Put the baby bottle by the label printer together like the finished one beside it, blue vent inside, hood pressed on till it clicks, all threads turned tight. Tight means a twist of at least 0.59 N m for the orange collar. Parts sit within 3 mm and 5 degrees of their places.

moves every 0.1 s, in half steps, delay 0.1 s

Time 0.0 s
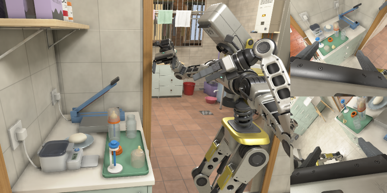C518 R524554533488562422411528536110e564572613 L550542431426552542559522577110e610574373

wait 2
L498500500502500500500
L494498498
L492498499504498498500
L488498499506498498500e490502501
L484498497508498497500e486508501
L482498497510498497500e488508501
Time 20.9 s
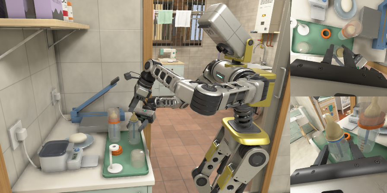C518 R485613468453533418413500550057e560610565 L480587461459591504485489598028e546552405

L445532453508452471500
L451544457506452472500
L460560465506454472500
L474580476506458476500
L489592487505462480500
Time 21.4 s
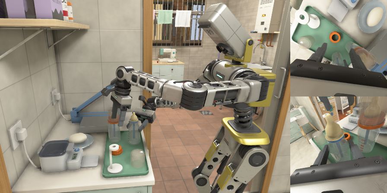C518 R485613468453533418413500550057e560610565 L467600450486599498442493581066e538556421

L500594494503470484500
L502582500503476488500
L502560500503482490500
L502536500502490494500
L500516500
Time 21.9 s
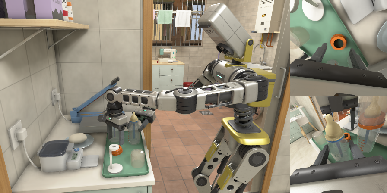C518 R485613468453533418413500549057e560610565 L467620449500600500424500565066e537563429

hold
L500500500500500500500
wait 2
L498506500
L498514500
L500524500498500502500
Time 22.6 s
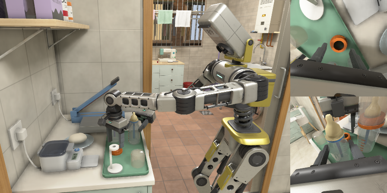C518 R485613468453533418413500549057e560610565 L467623449501600500423500564066e536564431

L500530500
L498526500
L498518500
L500510500
hold
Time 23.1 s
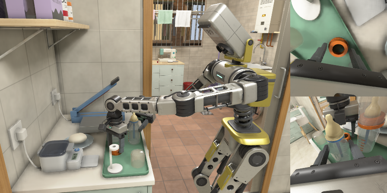C518 R485613468453533418413500549057e560610565 L467629449500600500423500564066e537567432

hold
L500500500500500500477
hold
hold
hold
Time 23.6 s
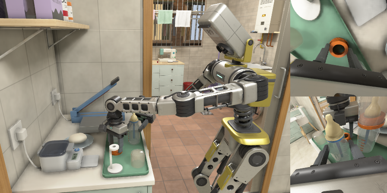C518 R485613468453533418413500549057e560610565 L467629449500600500423500564051e537567432

hold
L500500500500500500491
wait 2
L500488500500494500500
L500472500500484500500
L500448500500472500500
L500426500500462500500
L498408500500454500500
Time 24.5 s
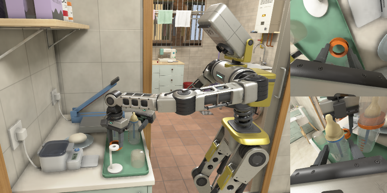C518 R485613468453533418413500549057e560610565 L467618449499600499412500548051e536562429

L500402500500448500500
L502402504500446498500
L509404507500446498500
L522416523500446500500
L537432538500444500500
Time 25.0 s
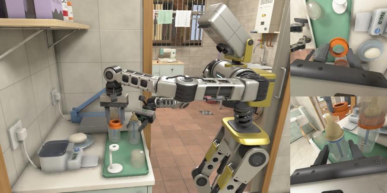C518 R485613468453533418413500549057e560610565 L469592452500600499400500500051e536550429

L550450553502444500500
L558462564502444498500
L563484568500446498500e507498484
L558506562500452498500e505496486
L539542540500470498500
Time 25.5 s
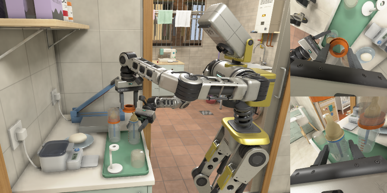C518 R485613468453533418413500550057e560610565 L484585468500600499412500452051e538548423

L515568517502486500500
L502562504
L500536502
L500516502
L500506500
